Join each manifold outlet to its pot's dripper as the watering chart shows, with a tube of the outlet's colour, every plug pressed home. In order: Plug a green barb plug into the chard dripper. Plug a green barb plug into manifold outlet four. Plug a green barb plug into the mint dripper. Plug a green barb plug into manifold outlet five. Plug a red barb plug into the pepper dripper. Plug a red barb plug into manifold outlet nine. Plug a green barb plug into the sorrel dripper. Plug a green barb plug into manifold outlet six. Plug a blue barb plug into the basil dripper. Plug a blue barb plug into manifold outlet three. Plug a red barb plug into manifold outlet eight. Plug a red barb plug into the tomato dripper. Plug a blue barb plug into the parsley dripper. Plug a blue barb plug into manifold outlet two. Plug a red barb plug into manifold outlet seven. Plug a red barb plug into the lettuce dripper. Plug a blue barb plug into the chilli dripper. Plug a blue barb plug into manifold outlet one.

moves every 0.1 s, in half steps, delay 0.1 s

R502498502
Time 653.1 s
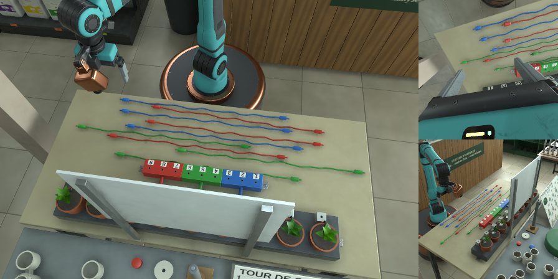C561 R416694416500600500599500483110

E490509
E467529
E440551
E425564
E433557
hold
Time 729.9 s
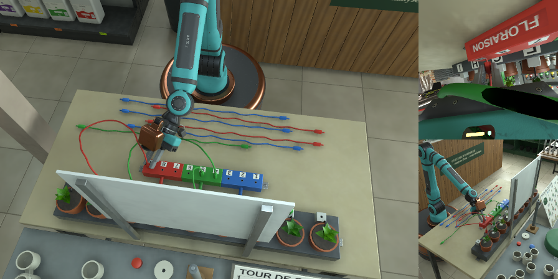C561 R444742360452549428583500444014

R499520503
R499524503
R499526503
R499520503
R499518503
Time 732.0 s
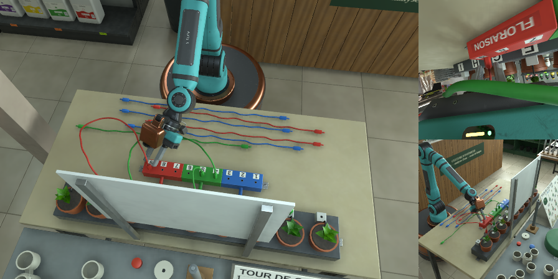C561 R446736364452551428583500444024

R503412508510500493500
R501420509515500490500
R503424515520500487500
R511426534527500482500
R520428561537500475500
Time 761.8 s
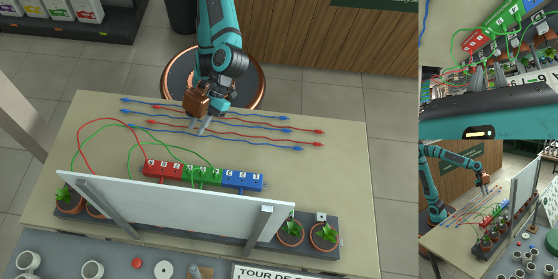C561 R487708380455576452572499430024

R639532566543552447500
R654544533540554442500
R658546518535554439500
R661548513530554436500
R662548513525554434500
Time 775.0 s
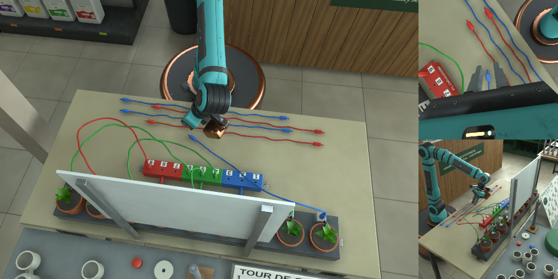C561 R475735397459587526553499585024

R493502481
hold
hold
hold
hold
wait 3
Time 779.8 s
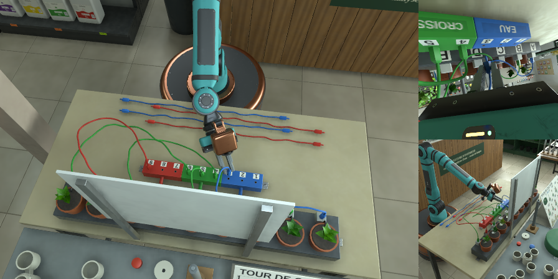C561 R511736350531550419593500536014

R499510502
R499502502
hold
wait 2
R501500503
R501504503
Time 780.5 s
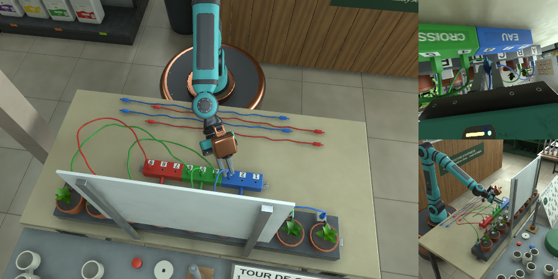C561 R511738349531550419593500536014

R502508501
R500510500
R500510500
R499510502
R501510503
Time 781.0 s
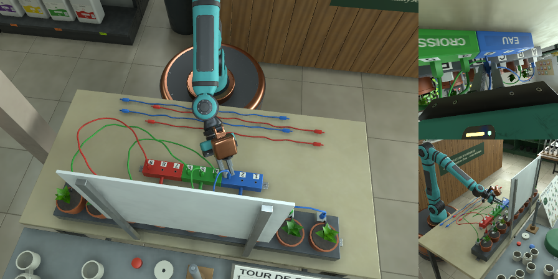C561 R511740349531550419593500536014

R499514502
R499516502
R499516502
R499518502
R500522500
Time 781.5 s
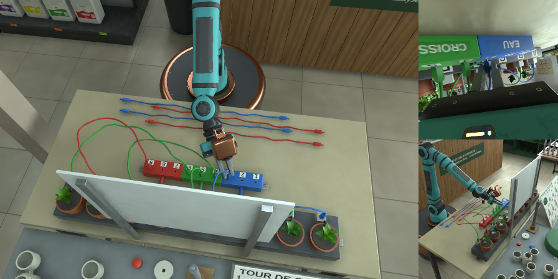C561 R511742349531548418593500536014

R500524500
R501520503
hold
R502514501
R502510501
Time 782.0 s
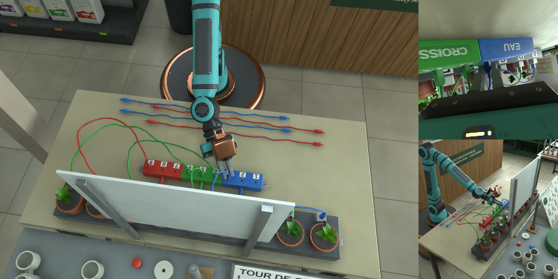C561 R511743349532547418593500536014

R500504500
R499502502
R499500502
hold
hold
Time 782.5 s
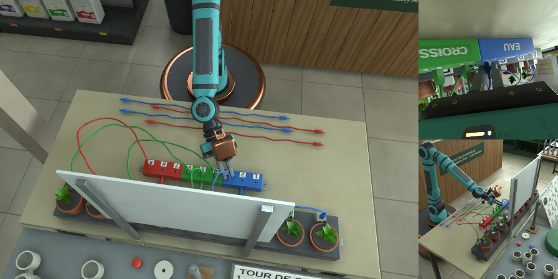C561 R511743349531549419593500536014

R499496502500500500500
hold
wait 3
R499498502500500500510
hold
hold
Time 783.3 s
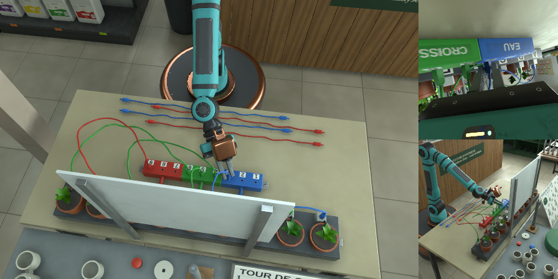C561 R511743349532549419593500536024

hold
R498484512
R491462529502500501500
R488432536
R490406532504498501500
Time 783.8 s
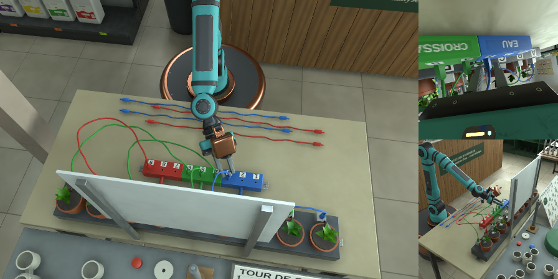C561 R510738353531550419593500536024

R495396519506494502500
R499398513511492504500
R501402524520486510500
R500402552529480514500
R492414593537472521500
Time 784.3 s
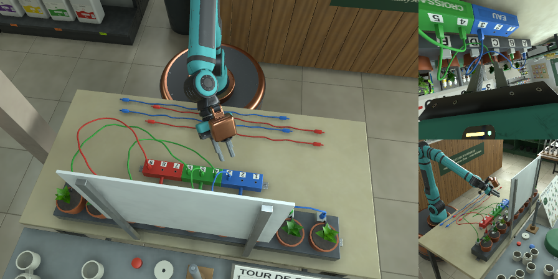C561 R510716358535559428590500544024

R485440631547466527500
R471472650552460535500
R448498651557456542500
R419520634556454546500
R395536608554454551500
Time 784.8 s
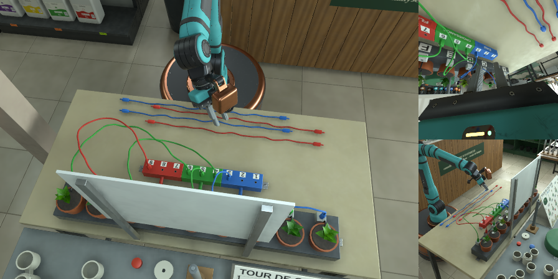C561 R501710388531589465574501568024

R378546588550454555500
R369550577546454558500
R362554574544454560500
R360554575538454561500
R356556576532456560500
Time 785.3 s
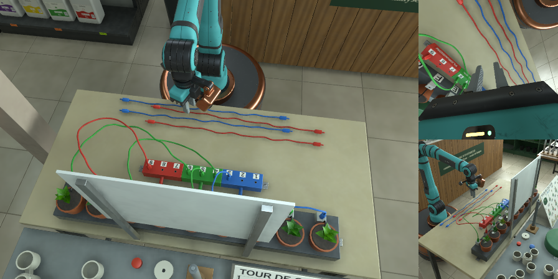C561 R473721405494600502546501589024

R354556575526458559500
R360562563519462553500
R368572542515468548500
R395576511509476537500
R435574479506484525500
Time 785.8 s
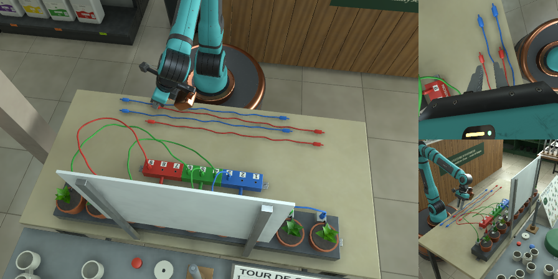C561 R443735416456589509521500598024

R470558468503490512500
R493538473
hold
R502504498
hold
